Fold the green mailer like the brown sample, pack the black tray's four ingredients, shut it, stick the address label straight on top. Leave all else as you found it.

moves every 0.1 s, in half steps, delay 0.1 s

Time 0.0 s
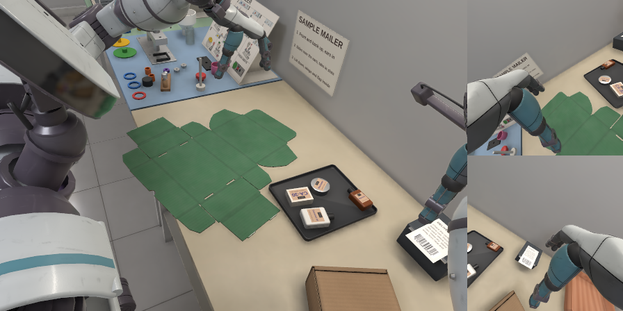C543 R595600337499600500589501546119t521486652i530630654m506630655e554600225 L510606451499600500411499454119t522514652i530370654m506370654e399603495

hold
B497502503
B488506509
B476512518
B464517527
B454522535
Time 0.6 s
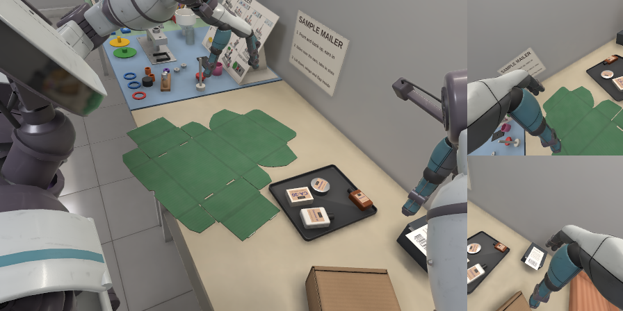C543 R588601344498600500587502549119t521486652i530630654m506630655e551600229 L498606455499600500413499451119t522514652i530370654m506370654e389603495

B448524539
B445526542
B445526542
B447524540
B452522536
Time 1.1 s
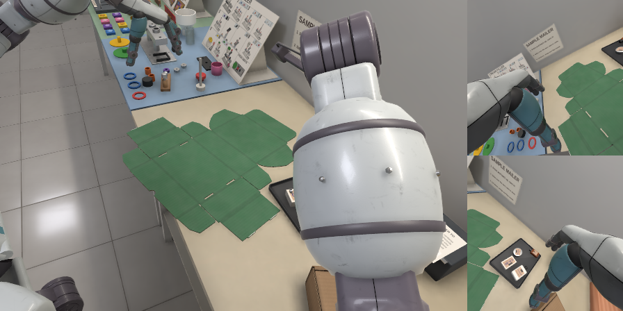C543 R548600369499600500578501562119t521486652i530630654m506630655e532600250 L443606466500600499422499438119t522514652i530370654m506370654e332603489

B460519531
B470514523
B482509514
hold
hold
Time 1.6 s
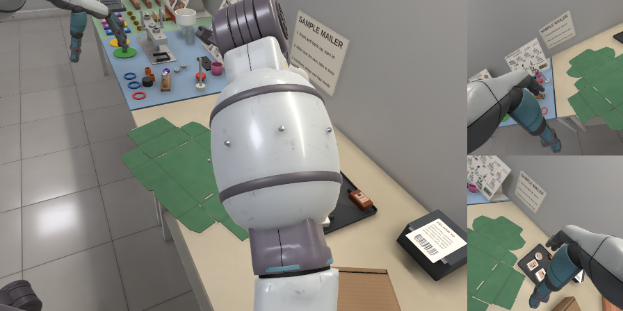C543 R523599381500600500573500569119t521486652i530630654m506630655e516600262 L409606467500600500428500431119t522514652i530370654m506370654e292603479

hold
hold
hold
hold
hold
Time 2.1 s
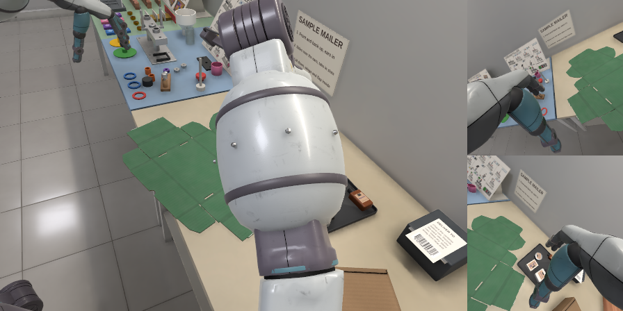C543 R525600381499600500573501569119t521486652i530630654m506630655e517600262 L411606467500600500427499431119t522514652i530370654m506370654e293603479

hold
hold
hold
Ri500501500
Rt500495498i500507497m500503498
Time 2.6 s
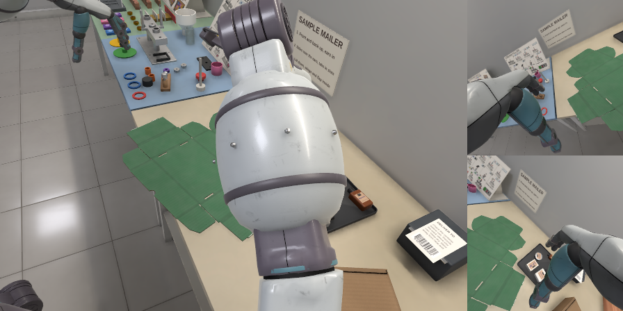C543 R525600381499600500573501569119t521486652i530630654m506630655e516600262 L411606467500600500427499431119t522514652i530370654m506370654e293603479

Rt497485493i500514493m500512493
Rt501476485i500525482m500521485
Rt502475482i500526480m500521484
Rt498484486i500517483m500518484
Rt500493493i500508491
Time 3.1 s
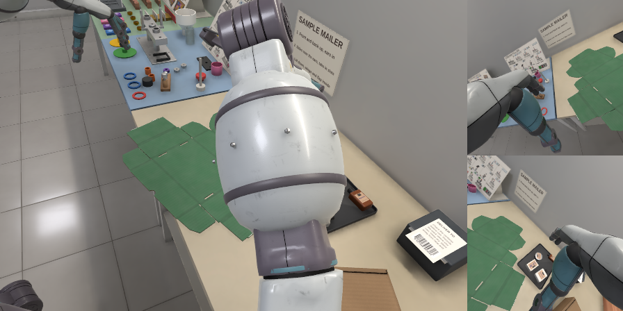C543 R525600381499600500573501569119t522460636i530655636m506652639e516600262 L411606467500600500427499431119t522514652i530370654m506370654e293603479

Rt500498496i500503496
Rm500502499
hold
Li499500500m500503500
Li497500500m500524497
Li494500500m501558479
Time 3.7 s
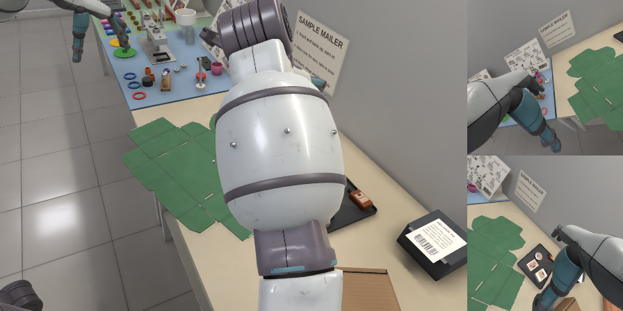C543 R525600381499600500573501569119t521456630i530660630m506660632e516600262 L411606467500600500427499431119t522514652i529370654m506378654e293603479

Li493500499m502567450
Lm502546446
Lm502517463
hold
Lm500501495
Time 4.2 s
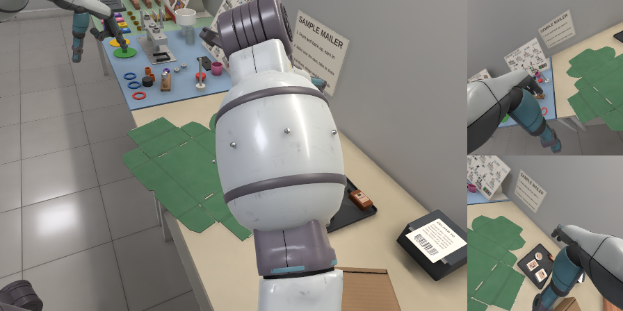C543 R525600381499600500573501569119t521456630i530660630m506660632e516600262 L411606467500600500427499431083t522514652i522374654m508445596e293603479

hold
Re499488496
Re497474484
Re494462478
Re494466478
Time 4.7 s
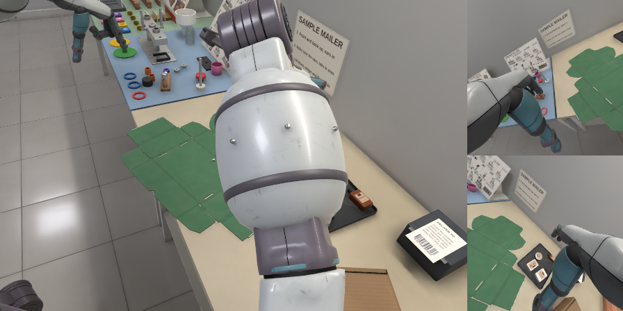C543 R525600381499600499573501569119t521456630i530660630m506660632e516595260 L411606468500600500427499431083t522514652i522374654m508446593e293603479

Re494466484
Re494468484
Re493466480
Re493464483
Re492466485 Le500498500
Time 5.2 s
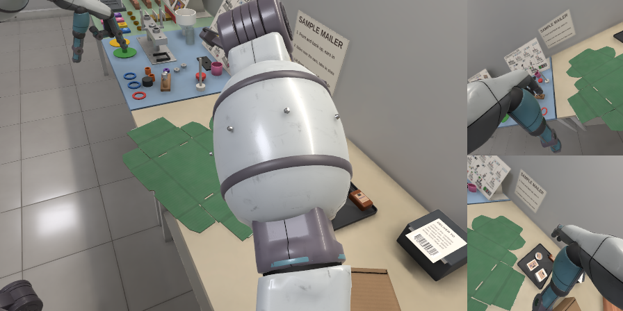C543 R525600381499600499573501569119t521456630i530660630m506660632e514586255 L411606468499600499427499431083t522514652i522374654m508446593e293603479

Re491466487
Re491466487
hold
Re496486495
hold
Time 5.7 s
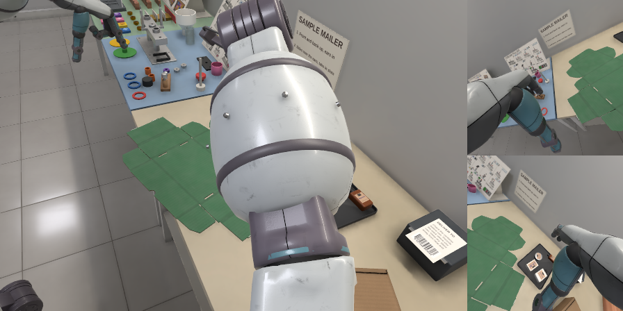C543 R525600381499600499573501569119t521456630i530660630m506660632e512579252 L411606467500600500427499431083t522514652i522374654m508446593e293602479

hold
hold
R485534529501494502500 L512530474502508499500t500499500i500502500
R471566555503486500500 L523562448502518496500t500496501i500505500
R466582567504484502500 L531576441502522496500t500493501i500507500
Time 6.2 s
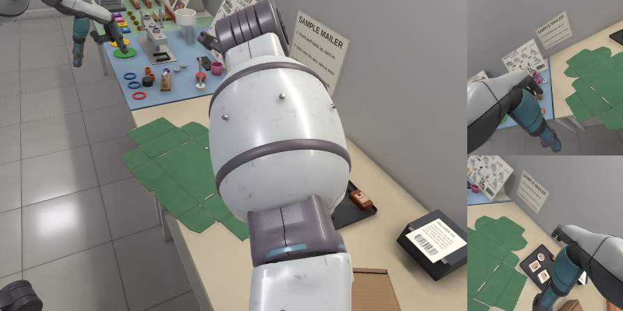C543 R522605385499600500570501571119t521456630i530660630m506660632e513579253 L413610463500600500425500434080t522513652i522378655m508446593e293603479

R467580569504484502500e515522538 L529574442502522496500t500490501i500506499
R466580567504486502500e511522543 L528574438503520495500t500489500i500506498
R465578566504486502500e513526545 L527572437503520495500t499489500i499506499
R465578566505484503500e511530546 L527574439500522494500t499490500i499508500
R466578567505484503500e510528547 L528574441500522494500t500490500i500510496
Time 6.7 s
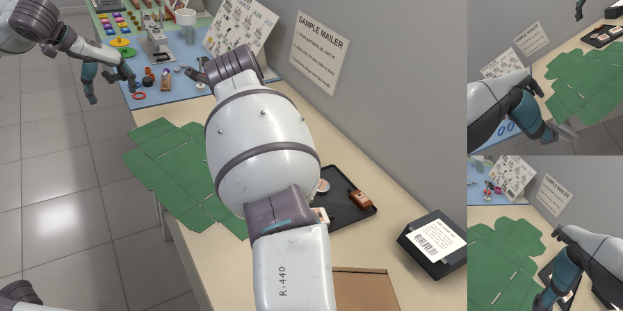C543 R513626403497600503560500580119t521456630i530660630m506660632e517586265 L421630447504600503413505451059t521497653i521390655m508446593e295613479

R465580566504484502500 L528572441502520496500t501490497i501511490
R465582566504484502500 L528572441502520496500t501489490i502510485
R467580566505486503500 L528574441500522494500t502489484i503508485
R467578566507486502500e503536555 L525568444500520494500t502491484i501503492
R465578566506484500500e502536560 L515542466502512496500i501503496
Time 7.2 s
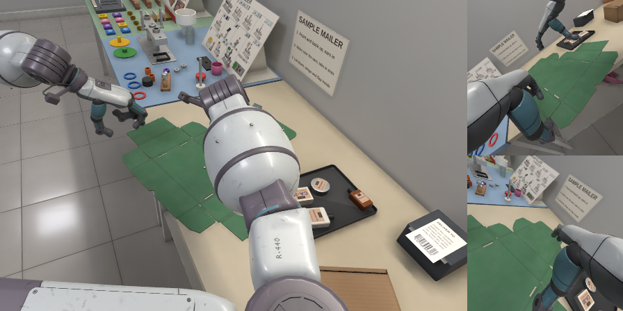C543 R504648421494600505547498588119t521456630i530660630m506660632e519595280 L428650431509600503405509469032t523479641i524407637m508446593e300624478

R466578564504486502500e500540558 L505514488t500499497i500499500
R473576551504488502500e498540547 Lt500496500i501504499m500500498
R481572536504492502500e498536528 Lt500500499i500500499m501500500
R492560518 Lt500499500i500499500
R497548505 Lt501495497i501505498m500500499
